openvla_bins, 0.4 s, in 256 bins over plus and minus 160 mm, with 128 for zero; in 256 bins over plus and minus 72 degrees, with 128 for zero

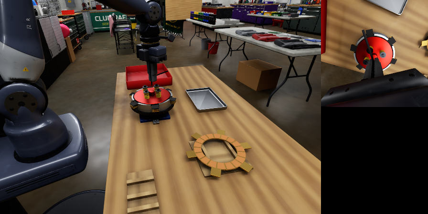R -30 -112 696, 4 86 51, 72 33 -61, 4. Base. Camera 1228, -4 -86 -51

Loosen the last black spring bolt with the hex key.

120 128 130 131 198 170 0 128 128 128
